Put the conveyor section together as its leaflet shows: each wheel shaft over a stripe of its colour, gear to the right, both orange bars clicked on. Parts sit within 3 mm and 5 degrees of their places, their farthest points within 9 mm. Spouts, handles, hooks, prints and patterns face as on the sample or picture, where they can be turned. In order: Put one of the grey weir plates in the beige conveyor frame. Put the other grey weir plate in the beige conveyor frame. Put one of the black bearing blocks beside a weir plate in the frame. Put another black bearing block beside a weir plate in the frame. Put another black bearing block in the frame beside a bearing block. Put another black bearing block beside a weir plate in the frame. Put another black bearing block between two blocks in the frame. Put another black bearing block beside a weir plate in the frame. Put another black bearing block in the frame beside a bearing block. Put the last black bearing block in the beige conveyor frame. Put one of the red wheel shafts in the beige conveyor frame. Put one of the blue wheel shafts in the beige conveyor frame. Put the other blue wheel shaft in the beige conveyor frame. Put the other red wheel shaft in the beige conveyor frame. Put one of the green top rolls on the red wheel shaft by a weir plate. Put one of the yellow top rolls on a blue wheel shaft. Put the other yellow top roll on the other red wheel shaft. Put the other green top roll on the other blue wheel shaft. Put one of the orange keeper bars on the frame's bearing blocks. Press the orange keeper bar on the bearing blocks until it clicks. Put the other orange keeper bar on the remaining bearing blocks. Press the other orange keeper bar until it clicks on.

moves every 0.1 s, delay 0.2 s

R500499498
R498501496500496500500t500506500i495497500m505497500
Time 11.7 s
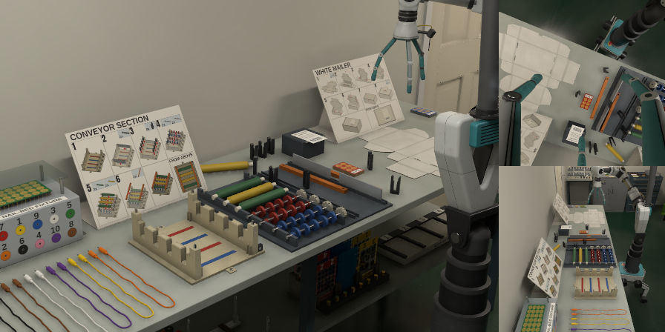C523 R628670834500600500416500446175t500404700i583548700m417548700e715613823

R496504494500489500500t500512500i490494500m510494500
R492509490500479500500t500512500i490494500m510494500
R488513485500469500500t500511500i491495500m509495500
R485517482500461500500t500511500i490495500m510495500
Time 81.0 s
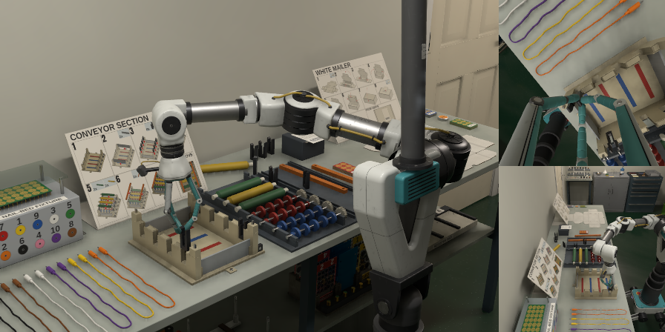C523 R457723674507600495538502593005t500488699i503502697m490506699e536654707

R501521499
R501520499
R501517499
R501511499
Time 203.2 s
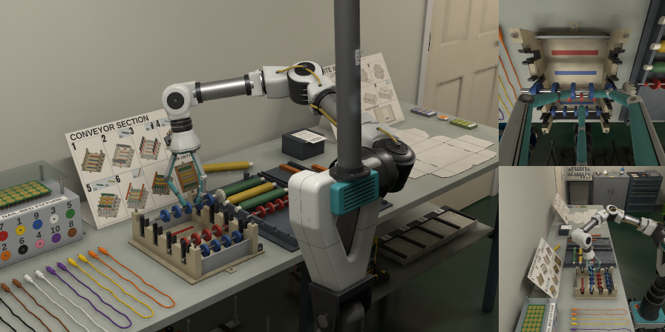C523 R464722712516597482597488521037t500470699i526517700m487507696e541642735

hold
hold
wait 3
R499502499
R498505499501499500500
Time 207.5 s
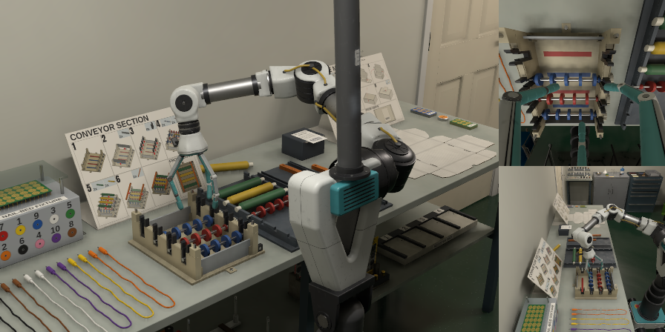C523 R470723717514598485597489521104t500441699i551529700m449530700e546642738

R570498544505500505500e582500517
R570499543505500504500e582501511
R570498543505500504500
R570498543505501504500
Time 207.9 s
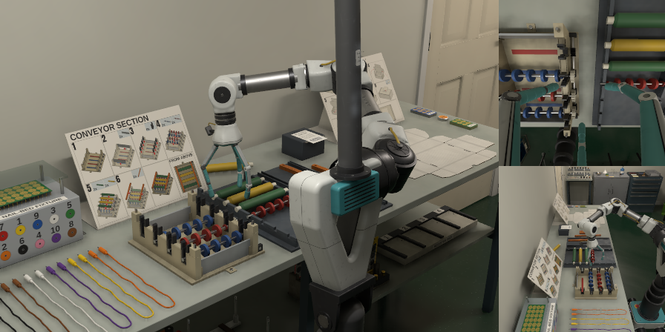C523 R493722732508599490598494521106t500440699i552530700m449530700e572640745

R570498543505500504500
R568501542505500504500
R557512535505500503500e562521492
R543525526504500502500e545521493
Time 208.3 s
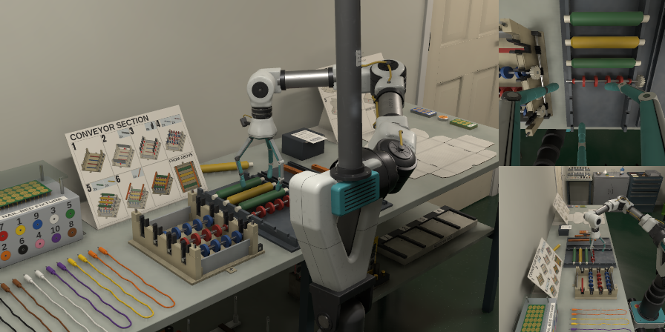C523 R516721747503600496598498520106t500440699i552530700m449530700e599643746

R526534515e526517496
R513535507
R505525502
hold
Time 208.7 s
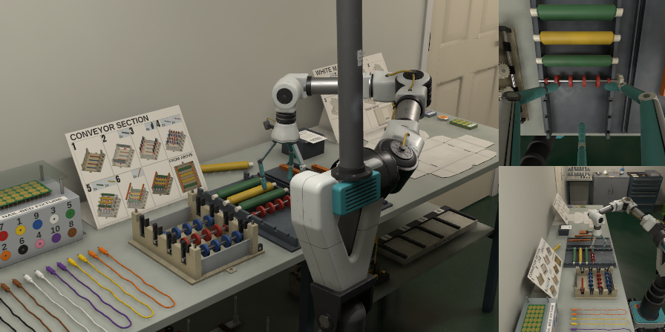C523 R529730755500600499598500520106t500440699i552530700m449530700e616649743

hold
hold
hold
hold
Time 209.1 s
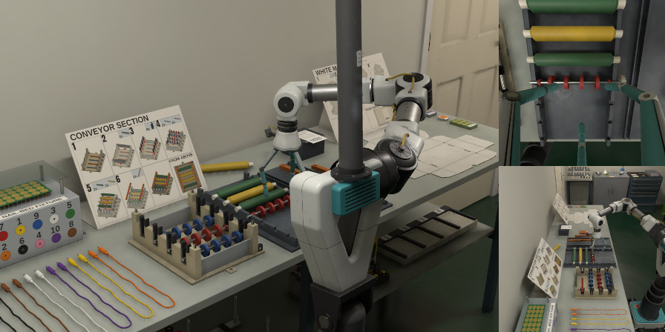C523 R530735756500600500598500520106t500440699i552530700m449530700e617651744

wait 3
R499509499
R499518499501501501500
R499525499
R500524499
R500516499
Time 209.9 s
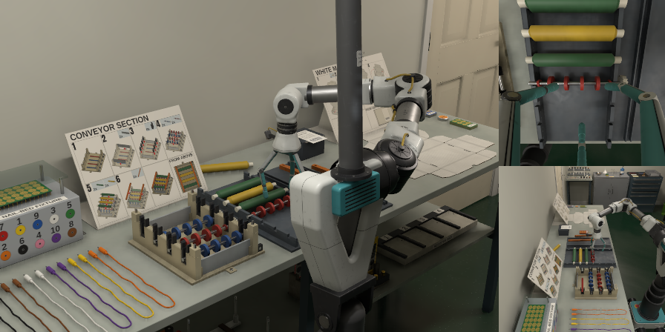C523 R530737756500600500598500520106t500440699i552530700m449530700e617652744

hold
hold
hold
Rt500503500i498499500m502499500
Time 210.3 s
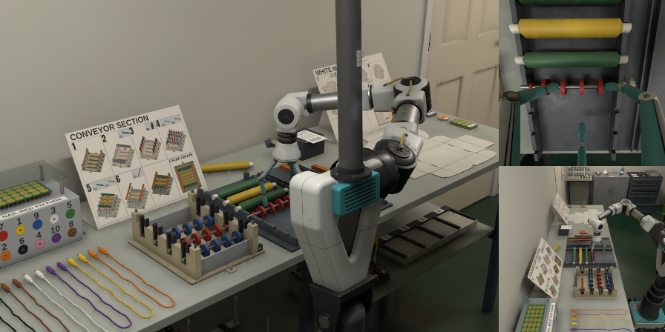C523 R530744756500600500598500519106t500440699i552530700m449530700e617654744

Rt500509500i493496500m507496500
Rt500512500i490494500m510494500
Rt500512500i490494500m510494500
Rt500501500i500499500m503498500
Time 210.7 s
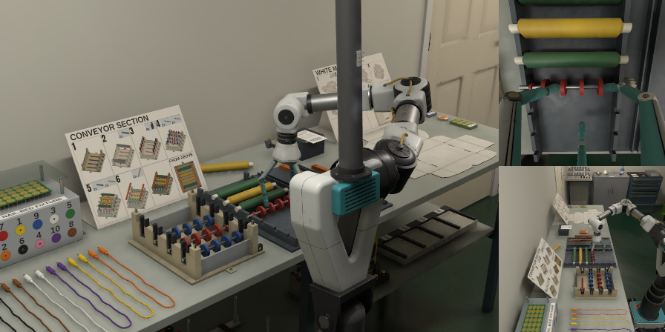C523 R530744756500600501598500519096t500446699i548528700m453528700e617654744

Rt500503499i495494499m503498499
Rt500507499i488490499m507496499
Rt500510500i486490499m509495499
Rt500513500i485489499m509495499
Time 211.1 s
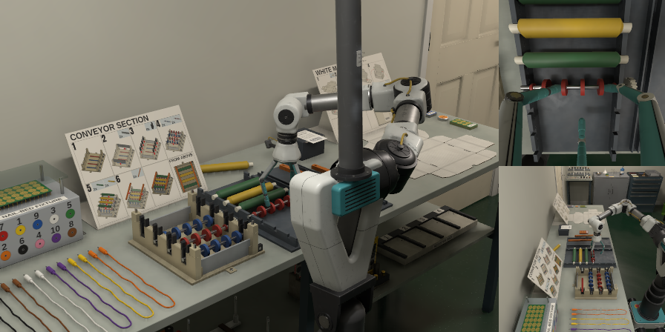C523 R530744756500600501598500519089t500447699i546528700m460523699e617654744

Rt500513499
Ri487487499
Rt500511499
hold
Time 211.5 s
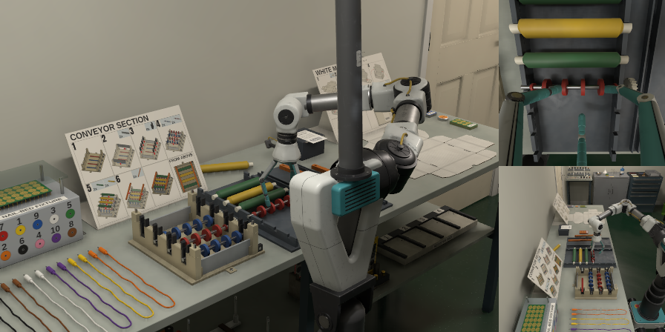C523 R530744756500600500598500519080t500450699i545530700m470518698e617654744

hold
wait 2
R500487498i487485498
R500474498
R500455498500500500500e504487496
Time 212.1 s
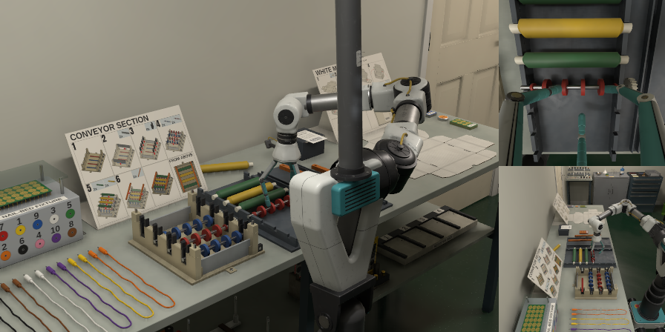C523 R530744756500600500598500520079t500450699i545530700m470517698e617654744

R498442497e501483496
R489435493e494477497
R478437488e480475500
R460453479e464473503
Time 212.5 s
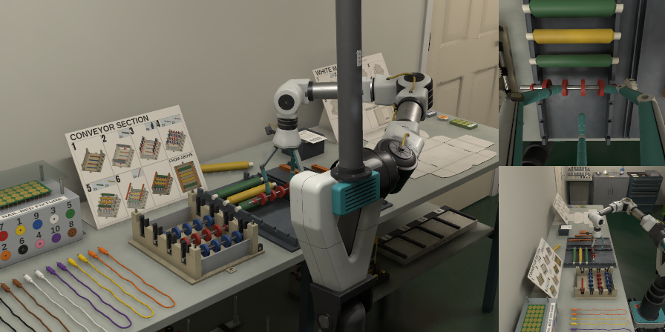C523 R529730756500600500598500520079t500450699i545530700m470517698e618651743

R444473472
R433489466
R428496465t500511499i488484498
R428498464e430486500
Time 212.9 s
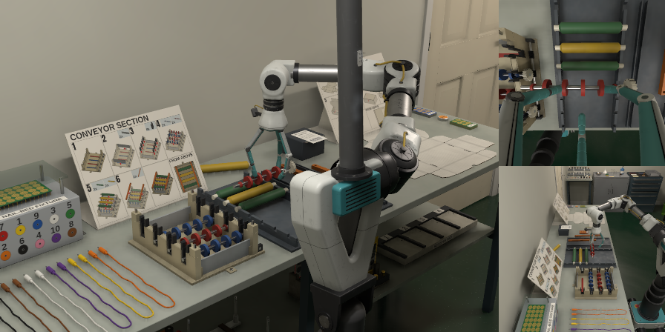C523 R516716750500600500598500520079t500450699i545530700m470517698e608642744

R428498463
R429498463
R428499463
R429499464
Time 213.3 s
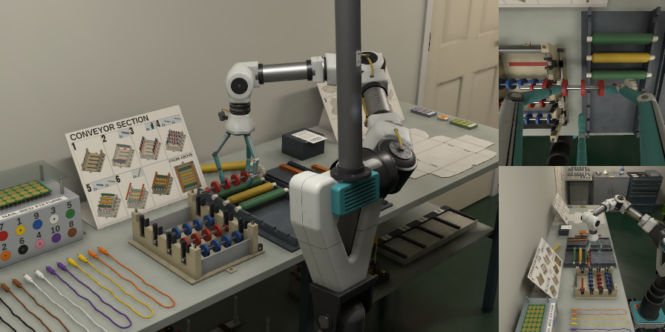C523 R492716739501600500598499519079t500450699i545529700m470517698e584637745

R429499464
R433502466e435504479
R441508470e441506478
R459517478
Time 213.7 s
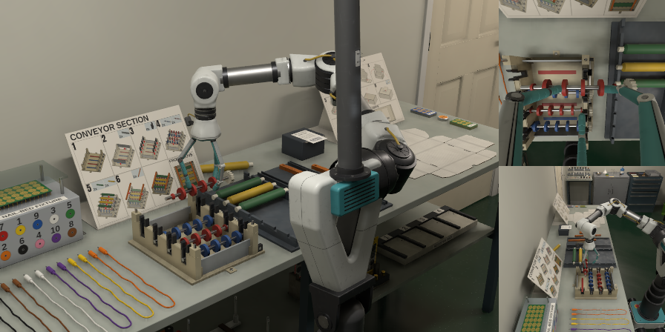C523 R469716728501600500598499519079t500450699i545529700m470517698e559636741

R477523487i489483498
R491519494
hold
hold
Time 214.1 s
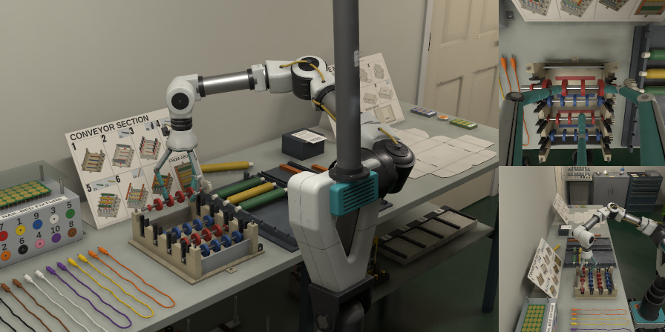C523 R455722722501600500598499520079t500449699i545529700m470517698e544638735

hold
hold
hold
hold
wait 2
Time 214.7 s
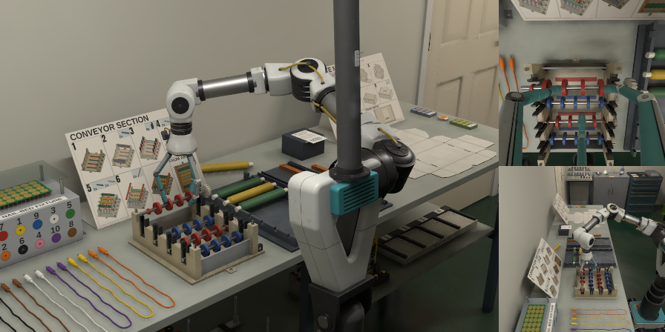C523 R455724722500600500598500520080t500449699i546529700m470517698e543640735

R499502498
R498505498
R498509497
R499512498
R500516498
R500520498
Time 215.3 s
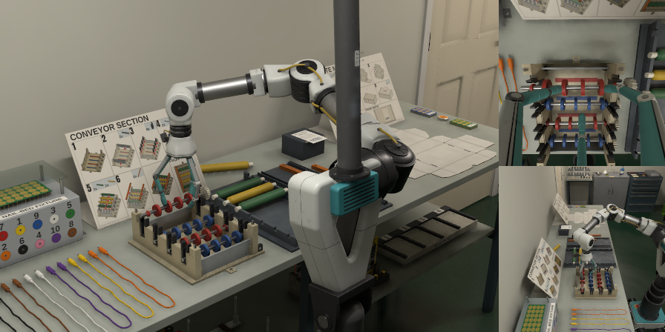C523 R455726722500600500598500519080t500449699i546529700m470517698e542641735

R500522498
R500522498
R500520499
R500522499
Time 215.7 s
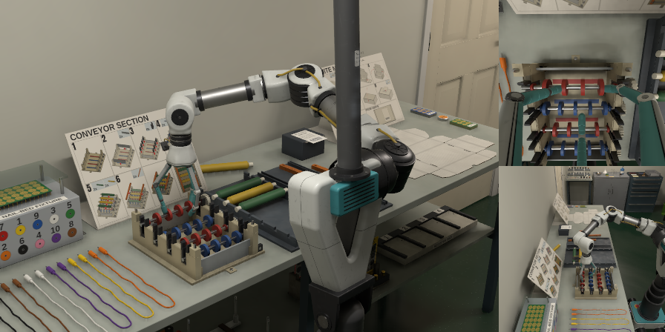C523 R455733722500600500598500519080t500449699i546529699m470517698e541644736

R500517500
hold
R501500498
hold
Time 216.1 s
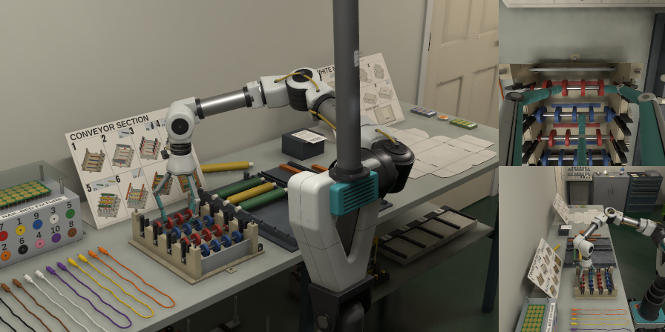C523 R455739722500600500598500519080t500449699i546529699m470517698e541647737

hold
hold
R500500498t500506500i494492500
Rt500501500i500501500
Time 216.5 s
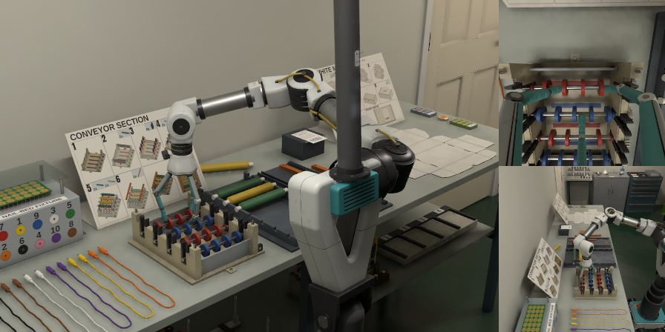C523 R455739722499600500598501519080t500449699i546529699m470517698e541647737

Rt500499500i501500500m499501500
Rt500498500i501500500m498501500
R500499499t500498500i502500500m497502500
Rt500497500i502501500m497502500
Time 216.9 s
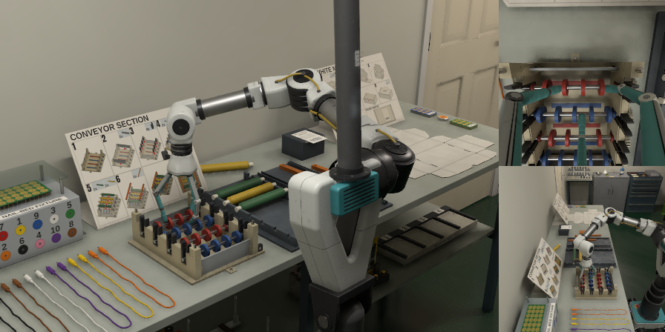C523 R455739721499600500598501519082t500448699i547530699m470518698e541647737

Rt500492500i508503500m488507501
Ri507502500m483510501
Rt500496500i504500500m485509501
Rt500501500i499498500
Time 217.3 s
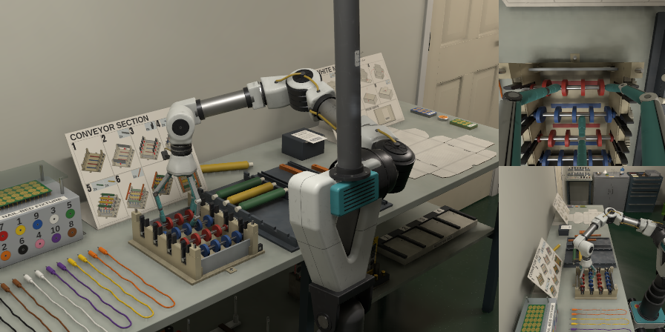C523 R455739722500600500598500520096t500442699i552532699m461523699e541647737

Ri497498500
Ri497498500m499500500
Rm499500500
hold
hold
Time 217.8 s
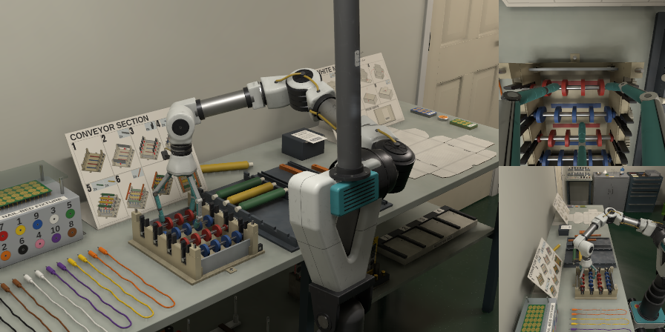C523 R455739722500600500598500520105t500441699i552530699m450529699e541647737

R500487499t500506500i495497500m505497500
R501473500500501500500t500512500i490494500m510494500
R504455506500504500500t500513500i489494500m510494500e510478499
R510446514500507500500t500512500i490494500m510494500
R520456532500515500500t500512500i490494500m510494500
R531474550500523500500t500512500i490494500m510494500
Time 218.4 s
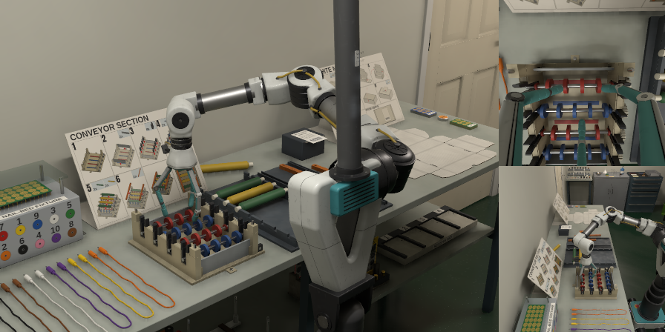C523 R455733722500600500598500518084t500452699i543525699m458524699e542644736

R539490563500529500500t500505500i491495500m504498500
R542496569500531500500t500503500i496498500m504498500
R543498570500532500500t500502500i499499500e539502514
R543498570500532499500t500507499i494497499m508495499
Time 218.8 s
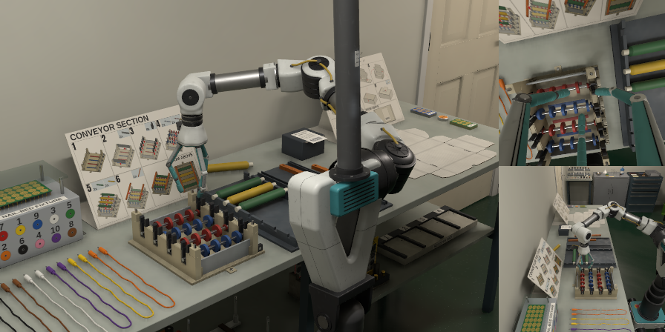C523 R463722736499600500600501497058t500466699i531518699m469518700e553639740

R543498569500532499500t500501500i499499500m501499500
R543499569500532499500m500500501
R543499569501532500500m498501501
R542501567501531500500
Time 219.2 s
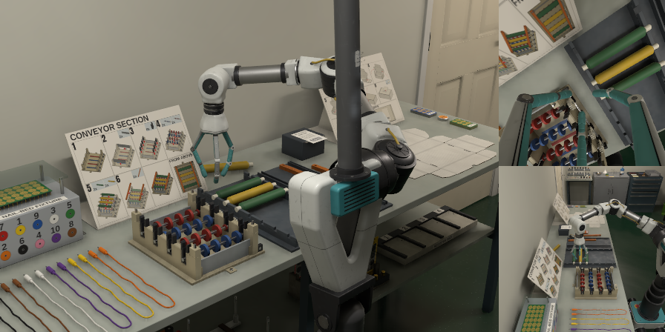C523 R478721759500600500592500461047t500470699i527516699m474515699e566640744

R535512556501526500500
R526525542501520500500
R515534525
R508534512501506499500
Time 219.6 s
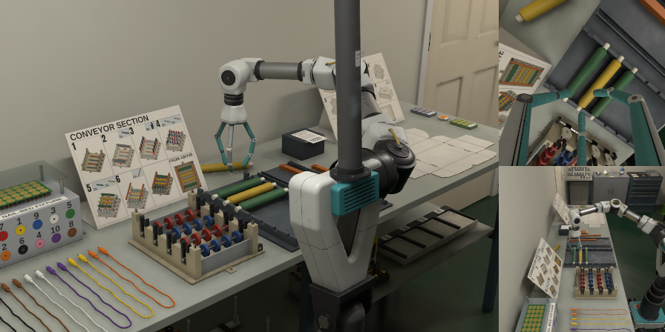C523 R491723781499600500573500432052t500468699i528516699m472516700e574643746

R504524503
hold
hold
hold
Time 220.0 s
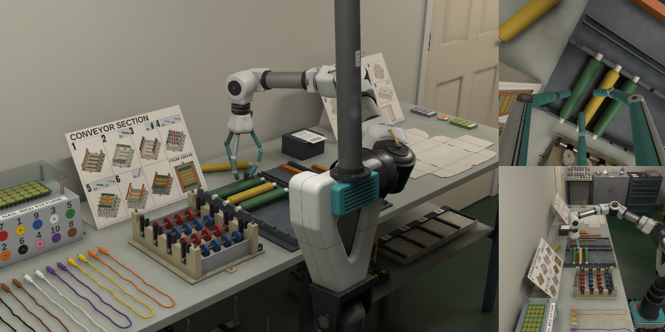C523 R496733788500600500566500425052t500468699i528516699m472516700e575649748

hold
hold
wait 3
R499507499e496503500
R498516499500499501500
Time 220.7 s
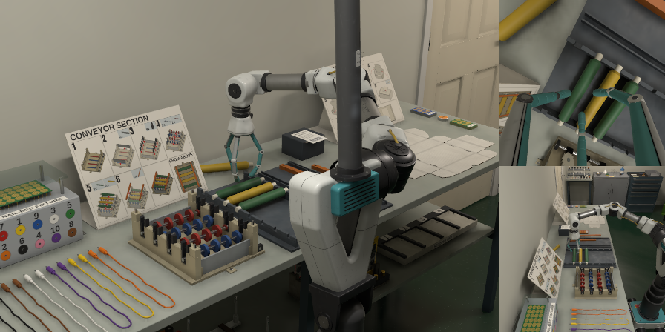C523 R496735788500600500566500425052t500468699i528516699m472516700e575649748

R497522499
R498524499
R499523499
R500520499
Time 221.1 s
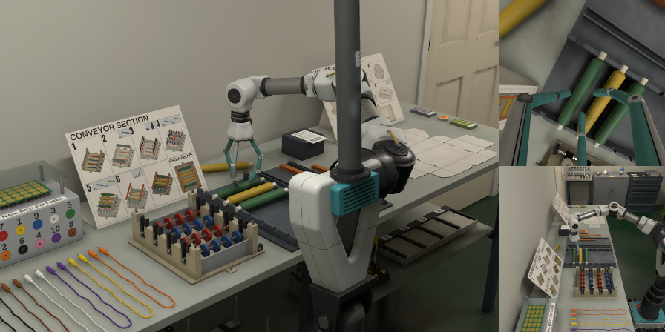C523 R495740788500600500566500425052t500468699i528516699m472516700e574650748

R500513499
hold
hold
hold
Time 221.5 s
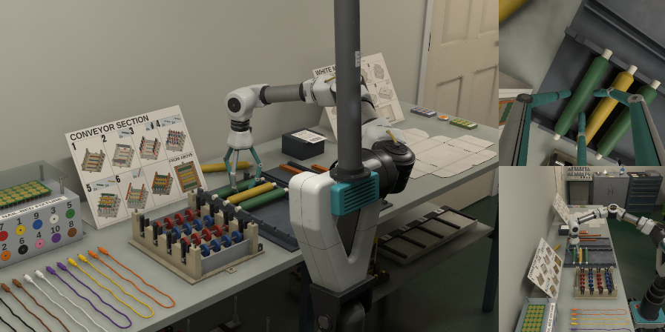C523 R495746788500600500566500425052t500468699i528516699m472516700e574654749

Rt500505500i495497500m506497499
Rt500511500i491495500m511494499
Rt500511500i490494500m511494499
Rt500501500i498499500m502499500
Rt500504498i496496498m504496498
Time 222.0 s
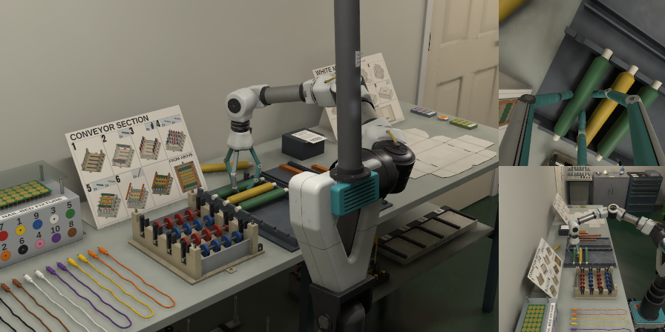C523 R495747788500600500566500425039t500474700i523514700m478514700e574654749

Rt500506497i494495497m506494497
hold
Rt500509498i493494498m507494498
hold
Ri496494499
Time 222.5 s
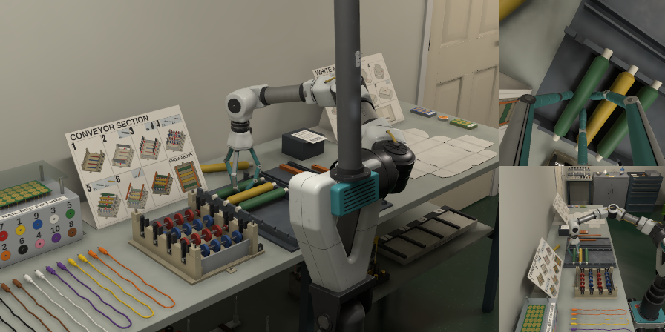C523 R495747788500600500566500425033t500474699i518513698m482513698e574654749

Rm503493499
hold
hold
hold
Ri498493498m503492498
